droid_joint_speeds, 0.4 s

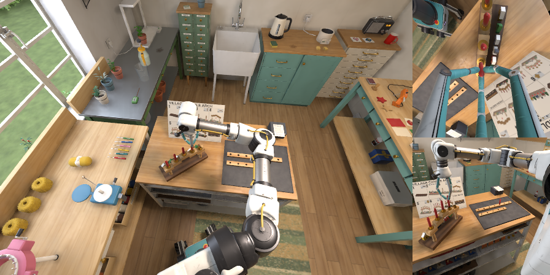R joints 81 41 -77 102 84 -98 74, 605 -174 261, 0 0 -100, 97 -25 0, 10, tips 0 -11 199, 10 6 200, -10 6 200. Torso joints 477. Base. Camera 55 -23 1174, 51 -23 -83, -40 -91 1

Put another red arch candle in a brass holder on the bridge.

[-0.04, 0.05, -0.01, 0.09, -0.08, 0.07, 0.03, 1.00, 0.000, 0.000, 0.000, 0.000, 0.000, 0.000, 0.000, 0.000, 0.000, 0.000, 0.000, 0.000, 0.000]
